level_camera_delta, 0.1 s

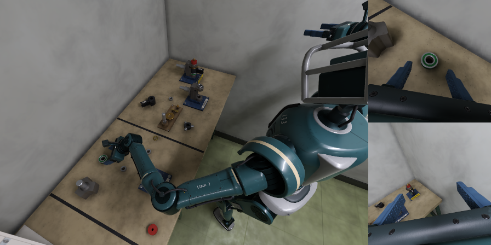R 566 331 750, -51 29 81, 85 2 52, 110. L -370 770 372, -74 68 0, 1 2 100, 72. Base. Camera 819, 0 80 60, 100 0 0

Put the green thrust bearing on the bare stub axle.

R500500500 L476514499501500501494 B500500500
